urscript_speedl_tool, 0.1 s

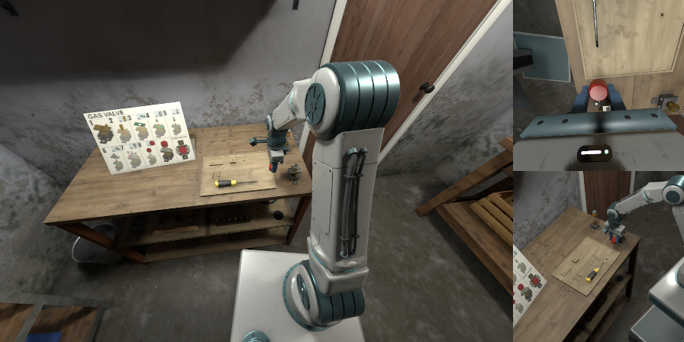R 74 567 504, 0 100 0, -12 0 99, 34. Camera 691, 0 77 64, 100 0 0

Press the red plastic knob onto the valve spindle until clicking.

speedl(in_tool([-0.193, 0.028, -0.128, 0.00, 0.00, 0.00]), a=5)
rq_move(199)
